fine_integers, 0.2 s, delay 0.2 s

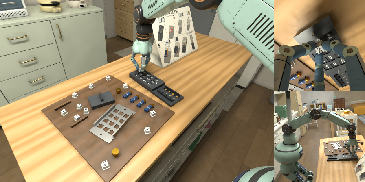R 602 -221 61, 0 0 -100, -92 -40 0, 16, tips 0 -16 147, 13 7 147, -14 8 147. Base. Camera 148 299 467, 52 -57 -63, -72 -70 4
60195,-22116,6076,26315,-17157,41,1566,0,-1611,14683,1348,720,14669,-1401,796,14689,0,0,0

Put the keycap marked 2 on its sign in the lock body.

60241,-22005,4604,26321,-17146,38,30,0,-1169,14515,936,468,14469,-845,348,14408,-1,-3,-1
